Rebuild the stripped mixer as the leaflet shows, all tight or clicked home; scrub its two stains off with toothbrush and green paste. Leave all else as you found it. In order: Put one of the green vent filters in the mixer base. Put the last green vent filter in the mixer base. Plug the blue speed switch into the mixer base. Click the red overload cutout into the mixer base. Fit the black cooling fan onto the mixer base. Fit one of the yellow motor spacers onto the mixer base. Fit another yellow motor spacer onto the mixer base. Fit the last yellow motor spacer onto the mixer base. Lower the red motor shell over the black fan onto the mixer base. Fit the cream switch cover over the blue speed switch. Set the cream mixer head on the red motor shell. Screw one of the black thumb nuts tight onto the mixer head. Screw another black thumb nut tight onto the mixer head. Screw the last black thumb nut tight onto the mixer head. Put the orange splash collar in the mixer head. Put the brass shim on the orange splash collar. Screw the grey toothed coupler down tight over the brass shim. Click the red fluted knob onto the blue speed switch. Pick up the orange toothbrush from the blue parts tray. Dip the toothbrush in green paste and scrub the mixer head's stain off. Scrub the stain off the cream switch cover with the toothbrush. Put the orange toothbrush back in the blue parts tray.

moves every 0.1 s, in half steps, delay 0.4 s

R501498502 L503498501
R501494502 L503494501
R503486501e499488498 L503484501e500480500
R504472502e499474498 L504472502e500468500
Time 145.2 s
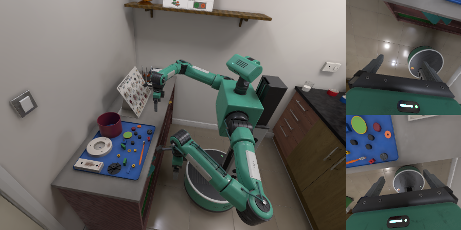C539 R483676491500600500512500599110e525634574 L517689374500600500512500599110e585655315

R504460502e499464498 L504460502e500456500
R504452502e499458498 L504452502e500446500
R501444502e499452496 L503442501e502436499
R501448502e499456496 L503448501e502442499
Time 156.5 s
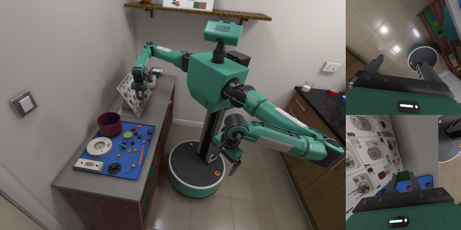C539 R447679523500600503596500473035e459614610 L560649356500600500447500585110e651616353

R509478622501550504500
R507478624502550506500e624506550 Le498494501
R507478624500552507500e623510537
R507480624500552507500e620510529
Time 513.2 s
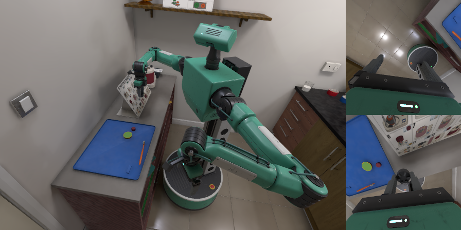C539 R449667516500600500533500594037e471621607 L522649336500600500463500593110e609618316

R480470618503514501500
R482474619501514502500e580480525
R485476622501512502500
R489478622500512500500
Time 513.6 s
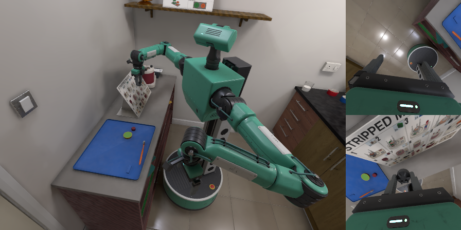C539 R442658541500600499541501591037e492612619 L522649336500600500463500593110e610618316

R492484622500514500500
R495486623501514502500
R497490623503512501500e547490504
R502494623502512499500e538496503
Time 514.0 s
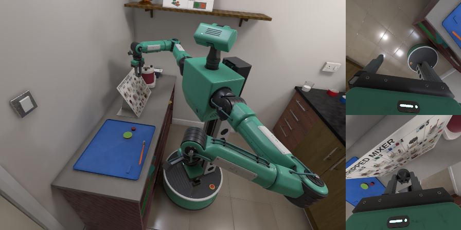C539 R437653567499600500550501587037e511607625 L522649336501600500463500593110e609618316

R503498621500512500500e536496502
R506502622501512502500e530496501
R511510621501512502500
R512516620501512502500
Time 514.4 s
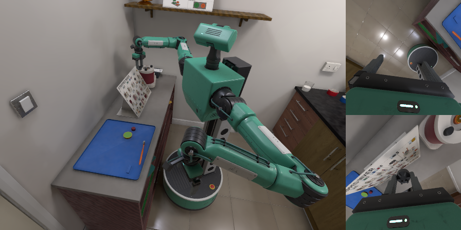C539 R436650594499600500559501581037e524604627 L522649336501600500463500593110e610618316

R515524621503514501500
R516536615502512499500e507506500
R517552602500510500500
R515564585501508502500
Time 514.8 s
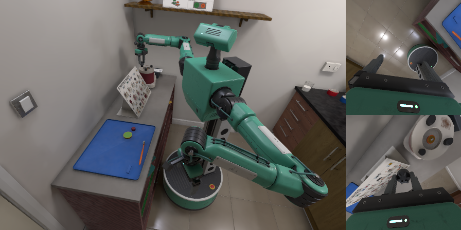C539 R437651621499600499566501575037e531603627 L522649336501600500463500593110e609618316

R511566555503506501500
R507558527
R503534508
R502510499
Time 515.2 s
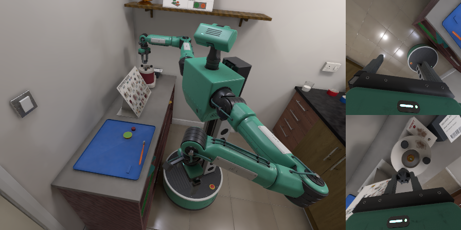C539 R441659646499600499572501569037e532603627 L522649336501600500463500593110e610617316

hold
hold
hold
hold
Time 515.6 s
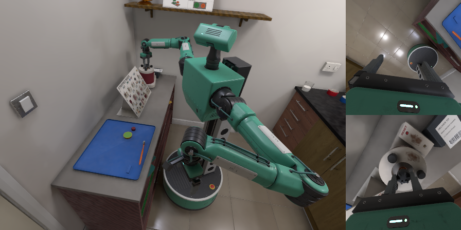C539 R442671655499600500574500567037e531604627 L522649336501600500463500593110e610617316

R501498497
R502498496
hold
hold
hold
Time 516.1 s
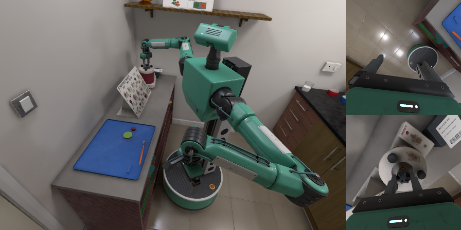C539 R442671655499600501574500567037e531604627 L522649336501600500463500593110e610617316

R502500499
R500504500
R501508502498500501500
R503508501
R504508499
R502508499
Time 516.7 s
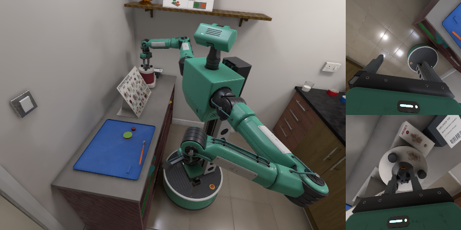C539 R442671654499600501574500567037e531604627 L522649336501600500463500593110e610617316

R502508499
R502508499
R503504501
hold
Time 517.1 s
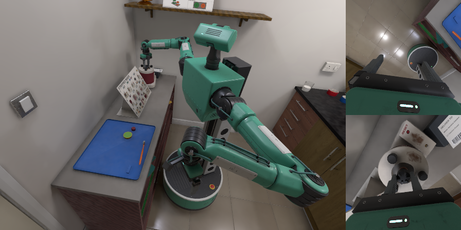C539 R442673654499600500574501567037e531604627 L522649336501600500463500593110e610617316

hold
R502504499500548500500e498506501
R503504501500594500500
R503504501498610501500
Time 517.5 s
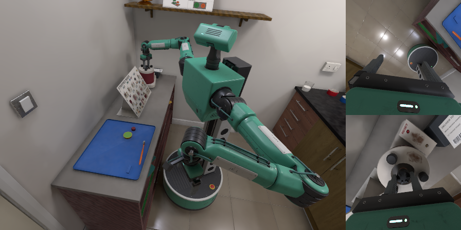C539 R442675654499600500574501567037e530604627 L522649336501600500463500593110e610617316

R503504501498612501500e500498500
R503504501498614501500
R503504501498614501500
R503504501498614501500e497494499
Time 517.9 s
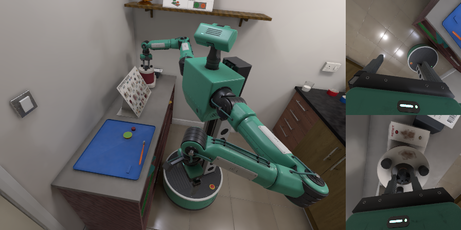C539 R442675654499600500596501529037e530604627 L522649336501600500463500593110e610617316

R504504499498612501500
R504504499500612500500e502496499
R504504499500614500500
R503504498500614500500
